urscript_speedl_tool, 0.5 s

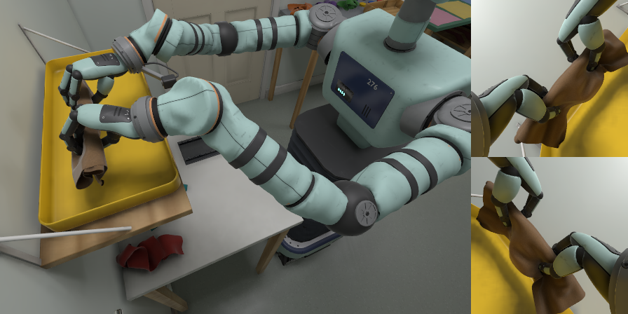R -275 297 324, -54 74 -39, -55 -67 -51, 0, tips 14 30 104, 17 45 106, 4 40 104. L -232 295 234, -65 74 -15, 75 66 6, 0, tips 14 -29 103, 18 -42 105, 4 -40 104. Base. Camera 709, 2 80 59, 100 -3 0

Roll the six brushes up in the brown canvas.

speedl(in_tool([-0.011, 0.022, 0.046, -0.18, -0.05, -0.03]), a=5) # right
rq_move(254) # right
set_thumb([0.000, 0.000, 0.000]) # right
set_index([0.000, 0.000, 0.000]) # right
set_middle([0.000, 0.000, 0.000]) # right
speedl(in_tool([-0.011, -0.021, 0.045, 0.19, -0.05, 0.02]), a=5) # left
rq_move(255) # left
set_thumb([0.000, 0.000, 0.000]) # left
set_index([0.000, 0.000, 0.000]) # left
set_middle([0.000, 0.000, 0.000]) # left
set_base([0.000, 0.000, 0.000])
